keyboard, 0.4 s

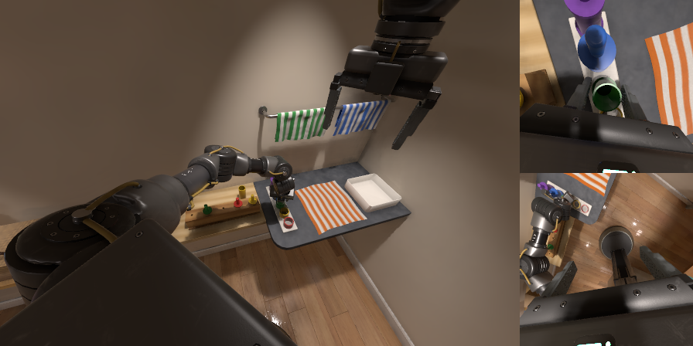R 183 162 281, 0 100 0, 82 0 -57, 110. L 109 711 557, 6 93 37, 98 0 -18, 51. Base. Head 35 44. Camera 780, 0 69 72, 100 0 0

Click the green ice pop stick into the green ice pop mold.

L> a5 r66 s1 k1 z3
